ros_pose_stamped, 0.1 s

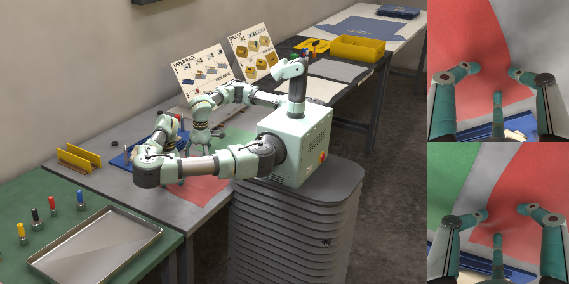R 406 47 835, 0 1 -100, 0 100 1, 57, tips 0 -27 147, 40 21 147, -33 19 147. L 406 252 836, 1 0 -100, 0 100 0, 56, tips 0 28 147, 37 -20 147, -33 -19 147. Base. Camera -585 1399 1822, 50 -73 -48, -82 -57 0
right_pose: {position: {x: 0.4062, y: 0.0468, z: 0.8352}, orientation: {x: -0.002, y: 1.000, z: 0.005, w: 0.002}}
right_gripper: {position: 0.0572}
right_thumb: {thumb_x: 0.0000, thumb_y: -0.0272, thumb_z: 0.1466}
right_index: {index_x: 0.0397, index_y: 0.0209, index_z: 0.1465}
right_middle: {middle_x: -0.0327, middle_y: 0.0188, middle_z: 0.1470}
left_pose: {position: {x: 0.4065, y: 0.2518, z: 0.8356}, orientation: {x: -0.002, y: 1.000, z: -0.002, w: 0.004}}
left_gripper: {position: 0.0560}
left_thumb: {thumb_x: 0.0000, thumb_y: 0.0283, thumb_z: 0.1468}
left_index: {index_x: 0.0372, index_y: -0.0197, index_z: 0.1467}
left_middle: {middle_x: -0.0327, middle_y: -0.0187, middle_z: 0.1473}
base: {forward: 0.0000, left: 0.0000, turn_left: 0.000}

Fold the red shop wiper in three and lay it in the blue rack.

right_pose: {position: {x: 0.4055, y: 0.0477, z: 0.8319}, orientation: {x: -0.001, y: 1.000, z: 0.000, w: 0.000}}
right_gripper: {position: 0.0528}
right_thumb: {thumb_x: 0.0000, thumb_y: -0.0159, thumb_z: 0.1465}
right_index: {index_x: 0.0395, index_y: 0.0228, index_z: 0.1466}
right_middle: {middle_x: -0.0340, middle_y: 0.0197, middle_z: 0.1468}
left_pose: {position: {x: 0.4059, y: 0.2511, z: 0.8320}, orientation: {x: -0.003, y: 1.000, z: 0.000, w: 0.001}}
left_gripper: {position: 0.0522}
left_thumb: {thumb_x: 0.0000, thumb_y: 0.0158, thumb_z: 0.1468}
left_index: {index_x: 0.0388, index_y: -0.0226, index_z: 0.1467}
left_middle: {middle_x: -0.0343, middle_y: -0.0195, middle_z: 0.1460}
